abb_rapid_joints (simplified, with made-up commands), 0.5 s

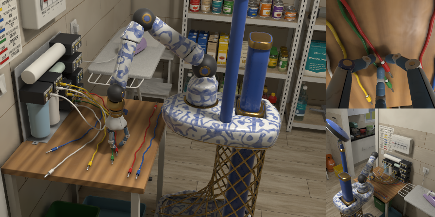R joints -8 48 31 116 130 -31 117, 399 227 26, 0 -1 -100, -76 65 -1, 24, tips 0 -20 147, 17 10 147, -17 10 146. Torso joints 582. Base. Camera -39 1747 1075, 14 -87 -48, -98 -18 4
MoveAbsJ [-8.1,47.9,31.3,115.7,129.8,-30.8,117.0], v10, fine, tool0;
g_MoveTo 23.8;
Set_thumb [0.0,-20.2,146.7];
Set_index [17.2,9.8,146.6];
Set_middle [-17.0,9.8,146.5];
Set_torso [581.7];
Set_base [0.0,0.0,0.0];

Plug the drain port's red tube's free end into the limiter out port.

MoveAbsJ [-9.6,49.7,29.4,115.0,128.2,-29.1,118.5], v30, fine, tool0;
g_MoveTo 13.6;
Set_thumb [0.0,-14.8,145.7];
Set_index [12.1,6.9,145.7];
Set_middle [-12.6,7.4,145.4];
